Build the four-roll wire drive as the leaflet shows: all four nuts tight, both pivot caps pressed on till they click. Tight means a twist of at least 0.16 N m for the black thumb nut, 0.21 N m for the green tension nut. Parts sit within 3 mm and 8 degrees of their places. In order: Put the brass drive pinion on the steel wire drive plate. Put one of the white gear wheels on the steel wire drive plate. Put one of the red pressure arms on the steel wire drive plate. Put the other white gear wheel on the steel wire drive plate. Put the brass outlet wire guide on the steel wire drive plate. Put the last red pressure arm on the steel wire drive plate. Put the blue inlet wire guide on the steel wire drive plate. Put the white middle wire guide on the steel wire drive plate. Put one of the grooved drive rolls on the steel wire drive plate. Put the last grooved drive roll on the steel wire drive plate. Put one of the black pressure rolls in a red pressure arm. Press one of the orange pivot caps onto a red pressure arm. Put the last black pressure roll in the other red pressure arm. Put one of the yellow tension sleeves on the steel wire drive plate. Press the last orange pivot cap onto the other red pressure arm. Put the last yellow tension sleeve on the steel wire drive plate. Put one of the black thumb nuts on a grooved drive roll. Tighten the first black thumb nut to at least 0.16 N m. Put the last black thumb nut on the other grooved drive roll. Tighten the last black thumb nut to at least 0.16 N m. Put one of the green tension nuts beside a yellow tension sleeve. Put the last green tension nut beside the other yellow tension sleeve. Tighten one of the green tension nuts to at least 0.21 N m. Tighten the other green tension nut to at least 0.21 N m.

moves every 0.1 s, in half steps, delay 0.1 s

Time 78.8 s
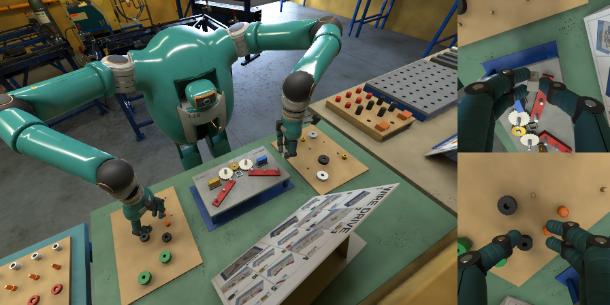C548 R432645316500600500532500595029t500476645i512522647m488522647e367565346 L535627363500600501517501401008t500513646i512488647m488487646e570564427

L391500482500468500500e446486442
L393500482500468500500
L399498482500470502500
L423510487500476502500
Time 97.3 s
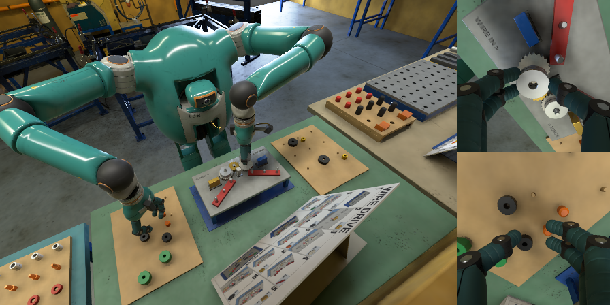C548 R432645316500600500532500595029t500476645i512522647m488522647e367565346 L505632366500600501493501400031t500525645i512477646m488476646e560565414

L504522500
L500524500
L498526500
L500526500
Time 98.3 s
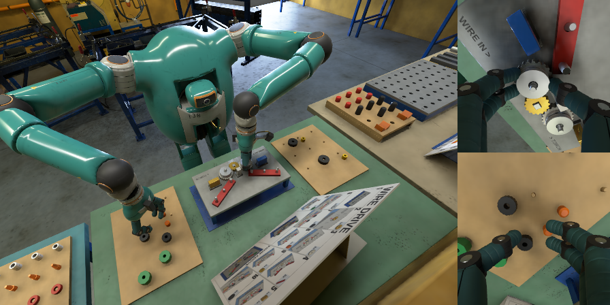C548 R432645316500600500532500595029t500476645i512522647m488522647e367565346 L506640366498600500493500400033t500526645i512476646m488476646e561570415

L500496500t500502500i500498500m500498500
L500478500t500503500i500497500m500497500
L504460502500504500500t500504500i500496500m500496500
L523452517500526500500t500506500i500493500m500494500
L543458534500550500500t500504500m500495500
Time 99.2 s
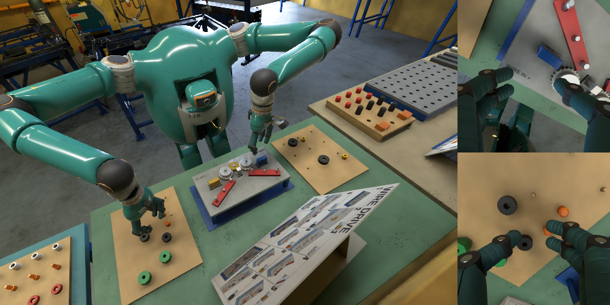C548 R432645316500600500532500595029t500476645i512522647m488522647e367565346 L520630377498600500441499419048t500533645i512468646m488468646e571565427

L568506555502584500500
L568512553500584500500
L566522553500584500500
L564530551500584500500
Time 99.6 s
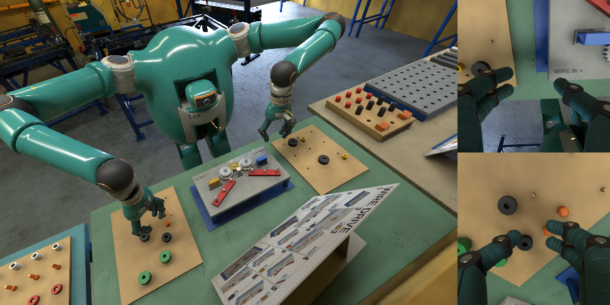C548 R432645316500600500532500595029t500476645i512522647m488522647e367565346 L534632389499600501405499469048t500533645i512468646m488468646e580566444

L564536549500586500500e519506571
L562542548500586500500
L560546546500582498500
L556544546500578498500
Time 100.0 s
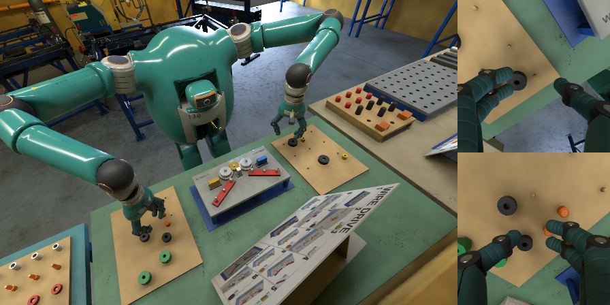C548 R432645316500600500532500595029t500476645i512522647m488522647e367565346 L548640400499600501405499531048t500533645i512468646m488468646e585568460

L544534536500562500500
L529522523500542500500
L514510511500522500500
hold
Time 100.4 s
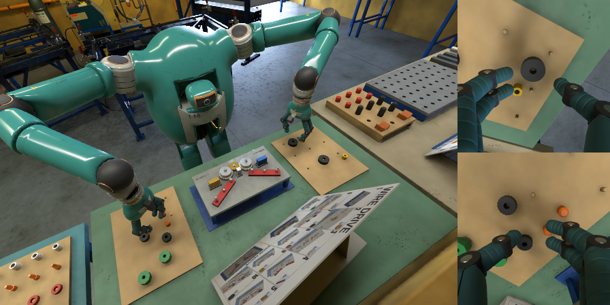C548 R432645316500600500532500595029t500476645i512522647m488522647e367565346 L556647407500600501425500566048t500533645i512468646m488468646e586570471

hold
hold
L500518500
L498534500
L498544500
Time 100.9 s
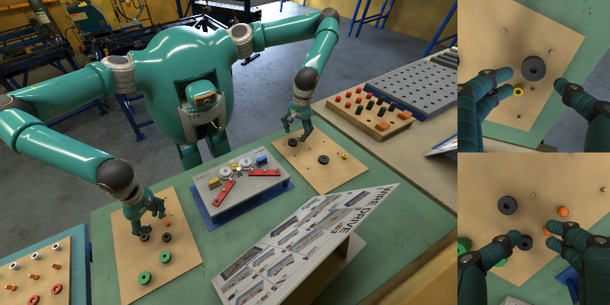C548 R432645316500600500532500595029t500476645i512522647m488522647e367565346 L556648407500600501426500567048t500533645i512468646m488468646e586570471

L498544500
L500534500
L500522500
L500510500
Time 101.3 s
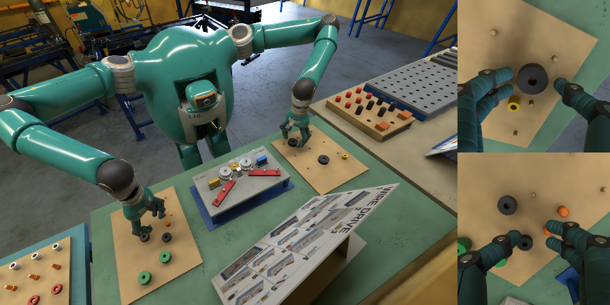C548 R432645316500600500532500595029t500476645i512522647m488522647e367565346 L556657407500600501426499567048t500533645i512468646m488468646e587574469

hold
hold
Lt500496500i500504500m500505500
hold
Lt500496500i500504500
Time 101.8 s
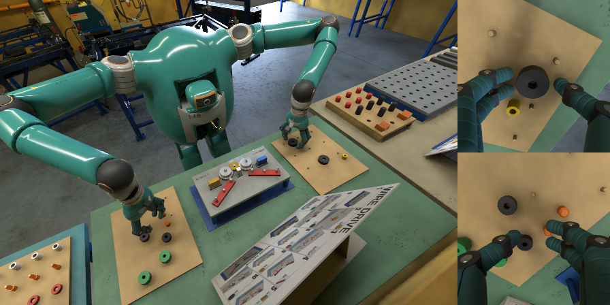C548 R432645316500600500532500595029t500476645i512522647m488522647e367565346 L556658407500600501426500567048t500533645i512468646m488468646e587575469

Lt500496500i500504500m500505500
Lt500496500i500504500m500505500
Lt500496500i500504500
Lt500496500i500504500m500500501
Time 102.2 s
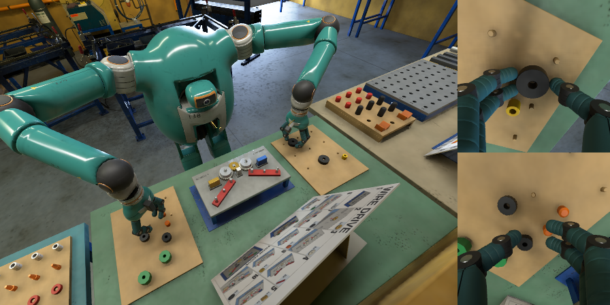C548 R432645316500600500532500595029t500476645i512522647m488522647e367565346 L556658407500600501426500567036t500527645i512474646m488474646e587575469

Lt500501500i500504500m500499500
Lt500498499i500501500m500503499
L500502500t500492498i500505499m500508498
Lt500488497i500507498m500509498
hold
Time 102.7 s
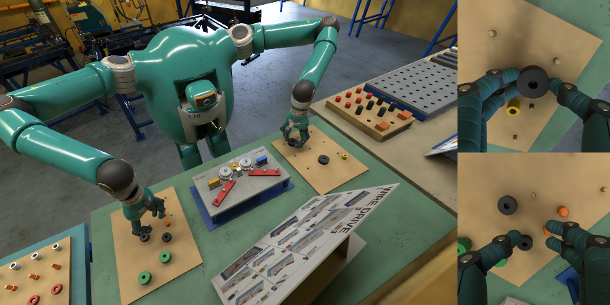C548 R432645316500600500532500595029t500476645i512522647m488522647e367565346 L556658407500600501426500567032t500525645i512476646m488476646e587575469

Lt500489497i500508498m500508498
L500488500m500509498e498486500
L500466500t500489497
L492442492t500488496i500509497m500510497
L477424481500496500500
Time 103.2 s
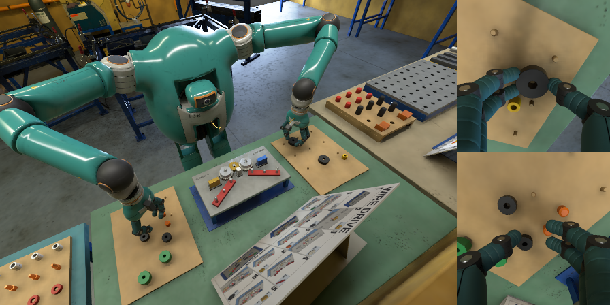C548 R432645316500600500532500595029t500476645i512522647m488522647e367565346 L556655407500600501426500567031t500525645i512476646m488476647e586572470

L460420464500490500500t500486496i500511497m500511497
L444434446500486500500t500485495m500512497
L433448437502486500500
L427454435502484500500
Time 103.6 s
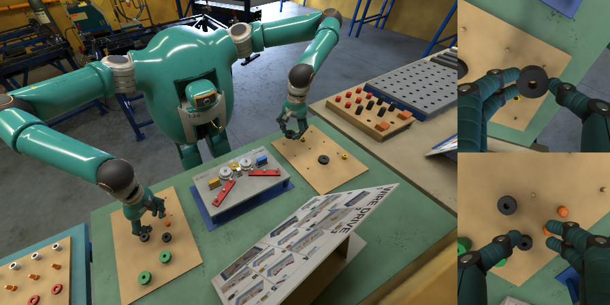C548 R432645316500600500532500595029t500476645i512522647m488522647e367565346 L548639400500600500422500562031t500524645i512477646m488476646e585568462

L425462433500484498500e472488403
L423474431500484498500e464490401
L421484429500484500500e456496402
L421492429498484502500
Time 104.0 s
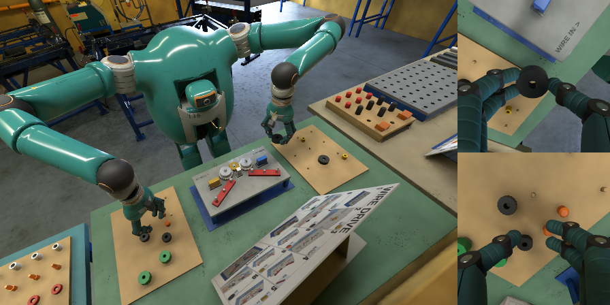C548 R432645316500600500532500595029t500476645i512522647m488522647e367565346 L532632385501600501415500553031t500524645i512476646m488476647e579567441

L421498429498484500500
L421498429500486500500
L419498429500486500500
L419500429498484500500
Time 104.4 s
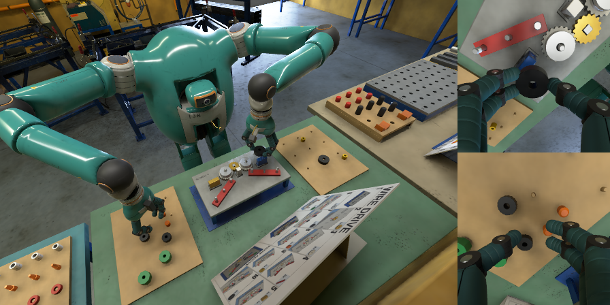C548 R432645316500600500532500595029t500476645i512522647m488522647e367565346 L515630369501600502409500542031t500524645i512476646m488476647e567568421

L421500429498484500500
L425500431498486500500
L436504443500488500500
L456510462500492500500
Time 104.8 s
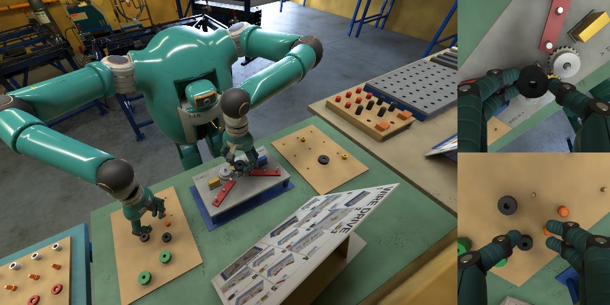C548 R432645316500600500532500595029t500476645i512522647m488522647e367565346 L498630354500600502405500532031t500524645i512476646m488476647e550569406

L479512481498496500500
L494506492
hold
L500500500
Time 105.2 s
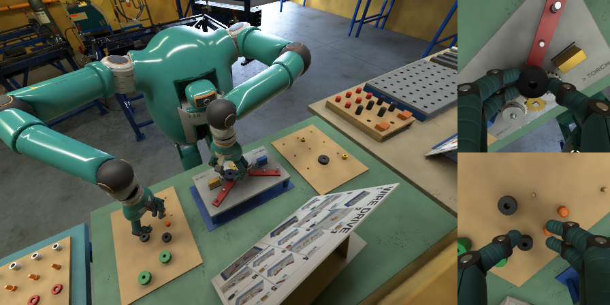C548 R432645316500600500532500595029t500476645i512522647m488522647e367565346 L492632348501600501404500528031t500524645i512476646m488476647e542571401

hold
L500504500
L502514498502498500500
L502520498
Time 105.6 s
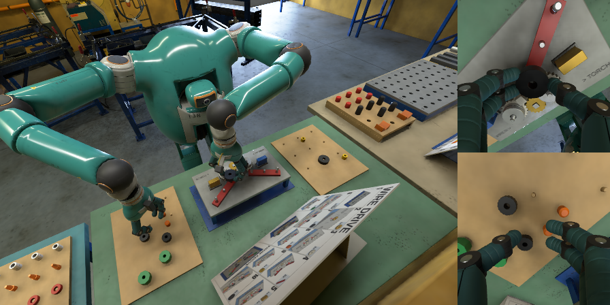C548 R432645316500600500532500595029t500476645i512522647m488522647e367565346 L492633348500600501404500528031t500524645i512476646m488476647e542571401

L500518498502500500500
L500512498
hold
L500500500
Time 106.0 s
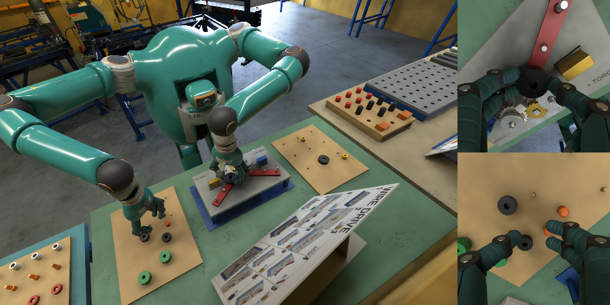C548 R432645316500600500532500595029t500476645i512522647m488522647e367565346 L492637348500600503404500527031t500524645i512476646m488476647e542573401

hold
hold
L500506500
L500512500
L498516500
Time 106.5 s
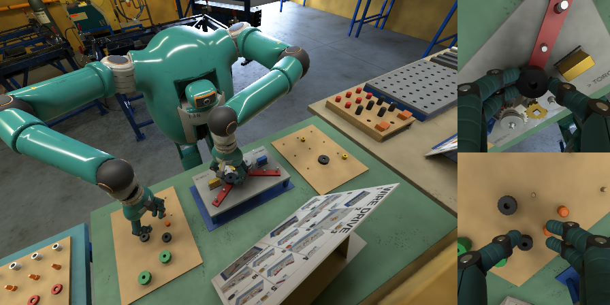C548 R432645316500600500532500595029t500476645i512522647m488522647e367565346 L492637348500600503404500527031t500524645i512476646m488476647e542573401

L500514500
L500508500
hold
hold
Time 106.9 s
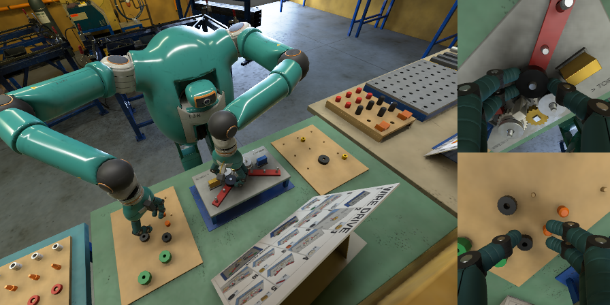C548 R432645316500600500532500595029t500476645i512522647m488522647e367565346 L492640348501600503404500527031t500524645i512476646m488476647e542575400

R520502511t500502500i500499500m500499500 Lt500493498i500506499m500506499
R537510523t500505499i500496499m500496499 Lt500501500i500501500m500501500
R533534519498500500500t500501500i500499500m500499500 L500498500t500502500i500499500m500499500
R514556509t500504499i500496499m500497499 L500494500t500502500i500497500m500497500
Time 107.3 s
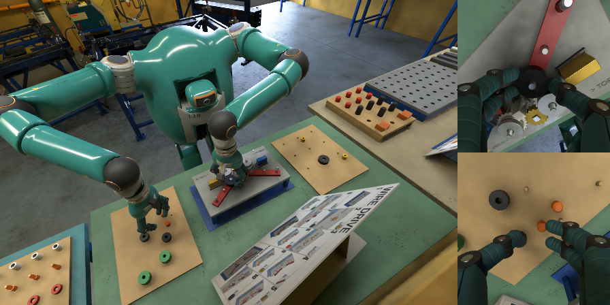C548 R435645318500600500532500595027t500477645i512522647m488522647e370566345 L492640348501600503404500527032t500524645i512476646m488476647e542575400

R502552502t500501500i500499500m500499500 L498476500t500503500i500496500m500496500
R500532500500500498500t500504499i500497499m500497499 L506456504t500504500i500495500m500495500
R500514500t500499501i500501501m500501501 L537454515500506500500i500497500
Ri500500501m500500501 L569464525500510500500i500498500
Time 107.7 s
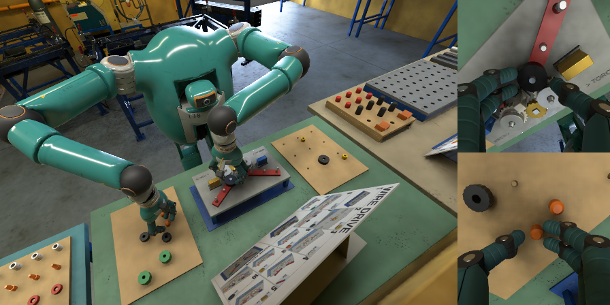C548 R438656319501600499532500595021t500481645i512519646m488519646e372571343 L493635348501600503404500527040t500529645i512472647m488472647e542572401

Ri500501501 L593480532500514502500t500501500
L602494536500516502500e576490557
L604500538500516500500
L604500538502516500500
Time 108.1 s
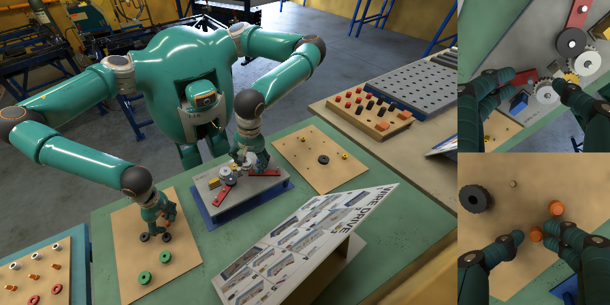C548 R438656319501600499532500595022t500480646i512519647m488519647e372571343 L510630355500600502407499537044t500531645i512470647m488470647e557569411

L604500538502516500500
L604502538500516500500
L602506538500514500500
L602512538500514500500
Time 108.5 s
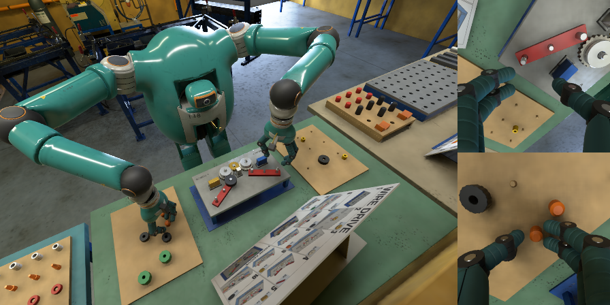C548 R438656319501600499532500595022t500480646i512519647m488519647e372571343 L533630363500600502412499548044t500531645i512470647m488470647e570569425

L600522536500516500500
L598530536500516500500
L596538536500516500500
L596542536498516500500e522510555
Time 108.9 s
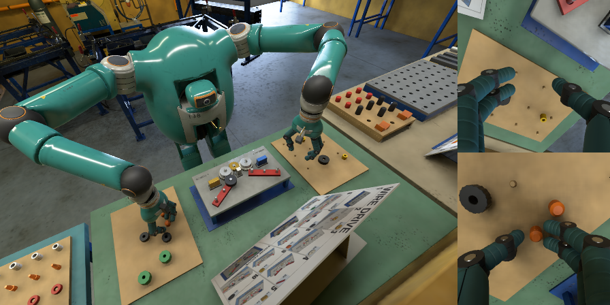C548 R438656319501600499532500595022t500480646i512519647m488519647e372571343 L554635371500600502418499557044t500531645i512470647m488469647e579571440

L593544534498516500500e518508549
L589542532500514500500
L569536527500512500500
L549522518498508498500
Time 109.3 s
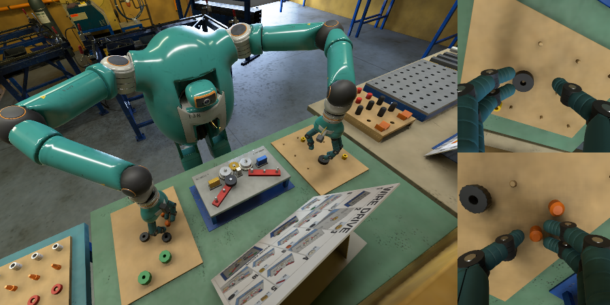C548 R438656319501600499532500595022t500480646i512519647m488519647e372571343 L575644379500600501425499566044t500531645i512470647m488469647e583574451

L524510509500504498500
hold
hold
hold
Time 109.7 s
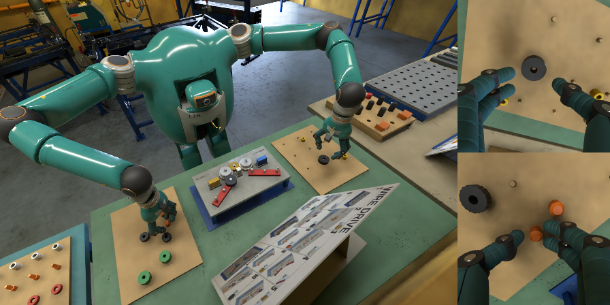C548 R438656319501600499532500595022t500480646i512519647m488519647e372571343 L581647381500600501428500569044t500531645i512470647m488469647e584575453

Rt500505500i500495500m500495500 L498516500t500503500i500497500m500498499
L498534500498500500500
Rt500506500i500494500m500494500 L498544502m500498500
Rt500505500i500494500m500494500 L498542500
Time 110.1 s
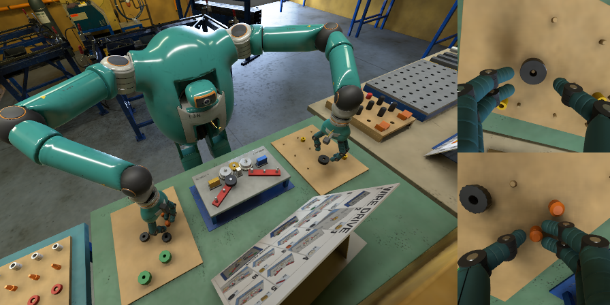C548 R438656319501600499532500595018t500482646i512517647m488517647e372571343 L581649381500600501428500569046t500532645i512469647m488469647e584577453

Rt500505500i500494500m500494500 L500534500
Rt500503500i500494500m500494500 L500522500
Rt500503499i500498499m500498499 L500510500
Rt500506497i500496498m500496498
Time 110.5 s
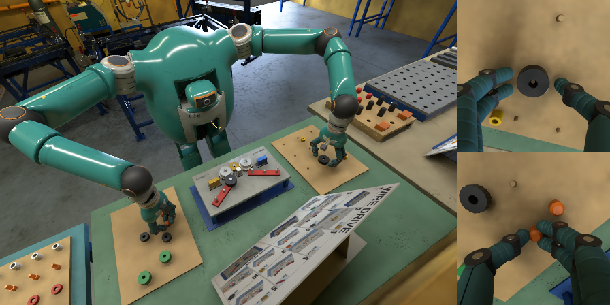C548 R438656319501600499532500595008t500487646i512511648m488511648e372571343 L581657381500600500428500569049t500534645i512468647m488467647e584580453

Rt500510496i500494497m500494497
Rt500510496m500493497
Ri500493497m500492497
hold
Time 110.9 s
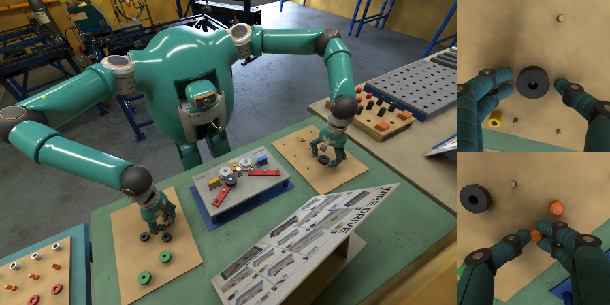C548 R438656319501600499532500595006t500488646i512511647m488511647e372571343 L581658381500600500428500569049t500534645i512467647m488467647e584580453

Lt500496500i500504500m500504500
Lt500495500i500505500m500505500
Li500505500m500505500
Lt500495500i500505500m500505500
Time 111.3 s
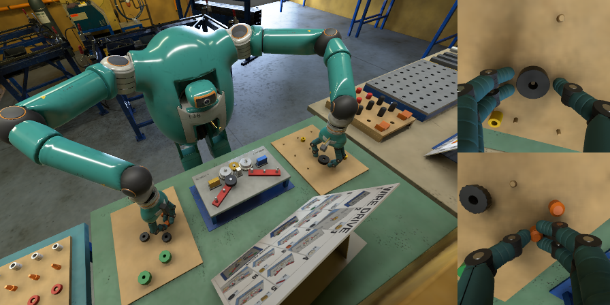C548 R438656319501600499532500595005t500489646i512511647m488511647e372571343 L581658381500600500428500569044t500531645i512470647m488470647e584580453

Lt500495500i500505500m500505500
Lt500495500i500505500m500505500
Lt500501500i500505500m500505500
Lt500499500i500501500m500501500
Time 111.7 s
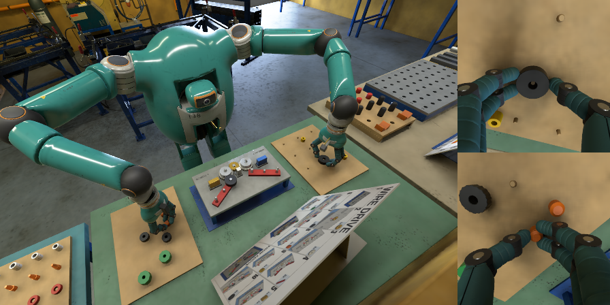C548 R438656319501600499532500595005t500489646i512511647m488511647e372571343 L581658381500600500428500569035t500526645i512475647m488474647e584580453

Lt500493498i500504498m500505498
Lt500486496i500508497m500508497
Lt500483495i500511497m500511497
hold
Li500511497m500511497
Lm500512497
Li500512497
L500496500
L500478500
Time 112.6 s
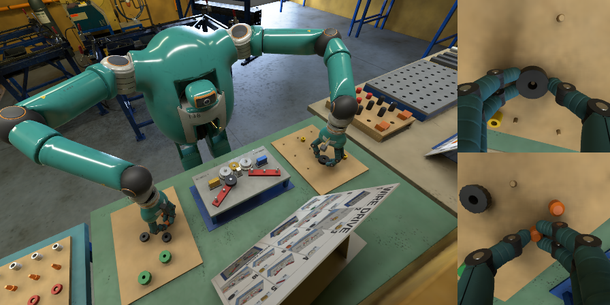C548 R438656319501600499532500595005t500489646i512511647m488511647e372571343 L581658381500600500428500569031t500524645i512477646m488476646e584580453

L496454498500502500500
L480432495500510500500
L461422488500518500500
L437434479500530500500
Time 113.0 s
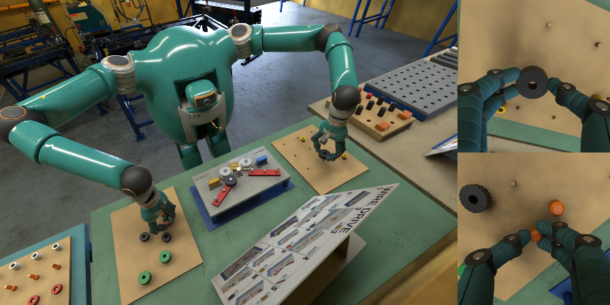C548 R438656319501600499532500595005t500489646i512511647m488511647e372571343 L578647381500600500431500573031t500524645i512477647m488476647e584577453

L417452471500540500500
L407460470500544500500e484482455
L407460470500544500500e480480451
L405464470500544500500
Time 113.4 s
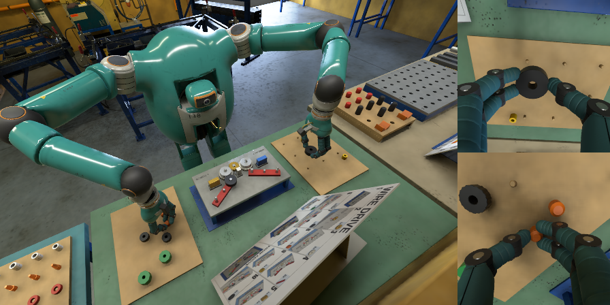C548 R438656319501600499532500595005t500489646i512511647m488511647e372571343 L563637375500600499452501588031t500524645i512477647m488476647e582572447

L403470468500544500500
L403480466500546500500
L403486468500544500500
L401492468500544500500
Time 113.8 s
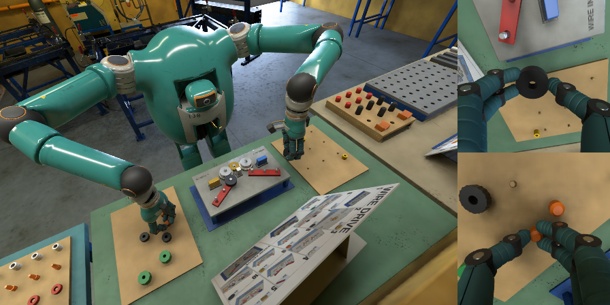C548 R438656319501600499532500595005t500489646i512511647m488511647e372571343 L542631369501600499484501599031t500524645i512477646m488476647e576570434

L401496468500544500500
L403498468500542500500
L407502470500540500500
L431508479498530500500
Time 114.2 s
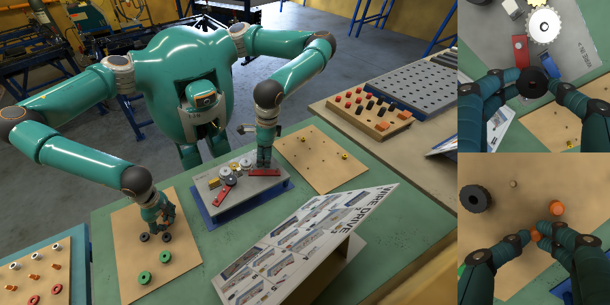C548 R438656319501600499532500595005t500489646i512511647m488511647e372571343 L518630361501600499520500598031t500524645i512477647m488476647e566571420

L459514488498518500500e477502475
Re502494500 L484510495500508502500e490498488
L496502498500502502500e496500498
hold
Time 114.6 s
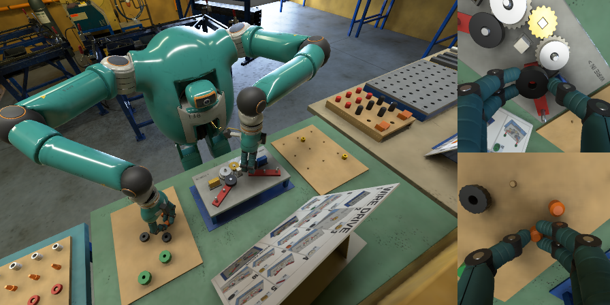C548 R438656319501600499532500595005t500488646i512511647m488511647e372571343 L510632358500600499532501595031t500524645i512477647m488476647e560572413

hold
hold
hold
L502510498502500500500
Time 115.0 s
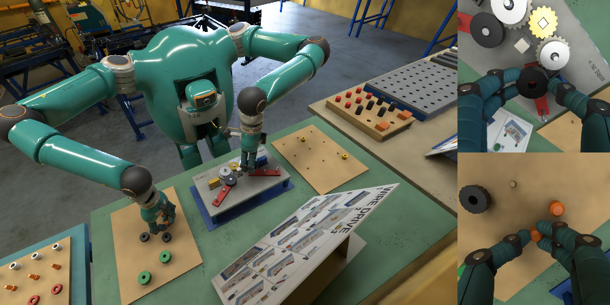C548 R438656319501600499532500595005t500488646i512511647m488511647e373570343 L510632358500600499532501595031t500524645i512477647m488476647e560572413

L502520498
L500522500502502500500
L500516500
hold
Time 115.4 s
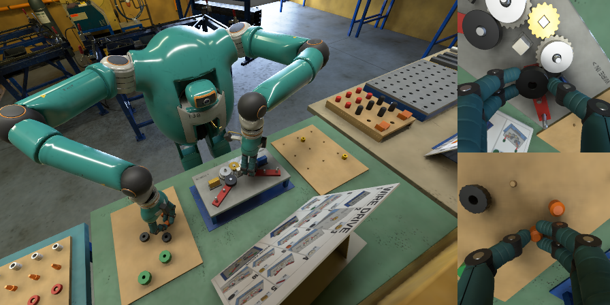C548 R438656319501600499532500595005t500488646i512511647m488511647e373570343 L510636358500600500533500594031t500524645i512477647m488476647e559574413

hold
hold
L500506500
L500514500
Ri500494498m500491496 L500516500502500502500
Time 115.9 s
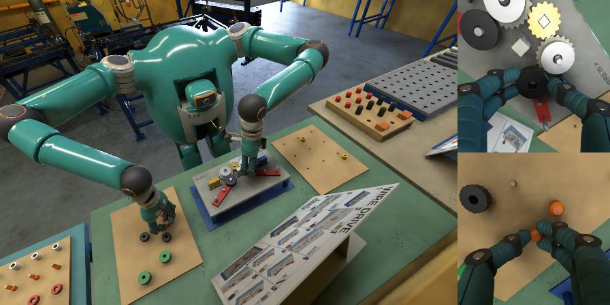C548 R438656319501600499532500595005t500488646i512511647m488511647e373570343 L510637358500600500533500595031t500524645i512477647m488476647e559574413

L500512500
L500508500
hold
hold
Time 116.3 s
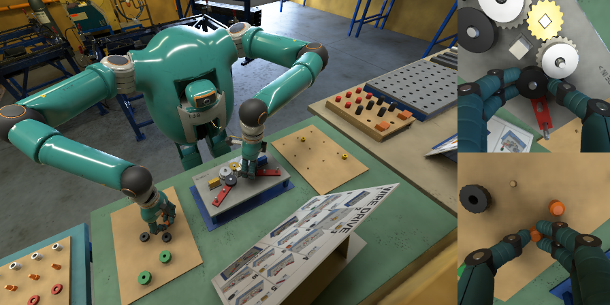C548 R438656319501600499532500595005t500488646i512511647m488510647e373570343 L510640358499600501533499595031t500524645i512477647m488476647e559576412

R500478500 Lt500489497i500509498m500509498
R504452502 L500498500t500496499i500503499m500503499
R518428507500502500500 Lt500501500i500499500m500499500
R537418517500506500500 L500494500t500502500i500498500m500498500
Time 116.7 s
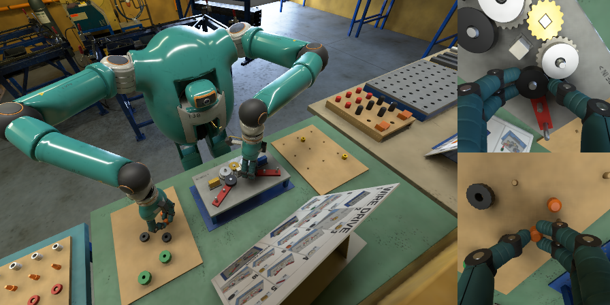C548 R439651319501600499532500595005t500488646i512511647m488510647e372568344 L510640358499600501533499595032t500525645i512476647m488476647e559576412

R559422526500508500500 L500476500t500503500i500497500m500497500
R577436535502510500500e556472488 L504458504500496500500t500504500i500496500m500496500
R588450538502510500500e569476485 L525456523500478498500t500504500i500496500m500496500
R592462540502510500500e578482487 L550462542500458498500i500497500
